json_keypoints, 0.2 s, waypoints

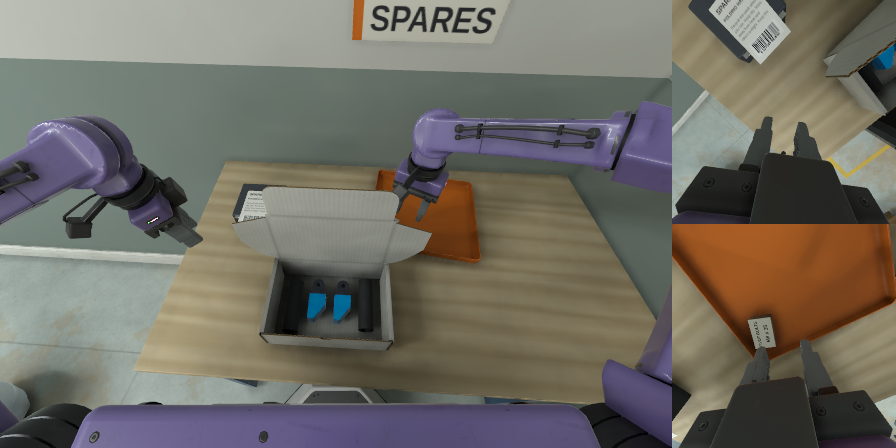R 514 -172 110, -1 0 -100, -49 -87 1, 42. L 406 277 181, 9 -15 -98, -85 -53 0, 30. Base. Head 0 54. Camera 123 1 602, 58 0 -81, 0 -100 0
{"right": {"points": [515.3, -172.4, 230.4, 529.3, -145.4, 110.2, 498.7, -199.2, 110.5]}, "left": {"points": [395.2, 294.4, 298.9, 384.6, 263.4, 180.8, 427.4, 290.0, 180.7]}, "base": [0.0, 0.0, 0.000], "head": [-0.001, 0.950]}

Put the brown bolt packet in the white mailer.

{"right": {"points": [533.4, -142.3, 220.2, 549.3, -115.9, 100.2, 516.8, -168.6, 100.3]}, "left": {"points": [394.9, 294.2, 298.9, 384.3, 263.0, 180.8, 427.1, 289.6, 180.7]}, "base": [0.2, 0.0, 0.000]}
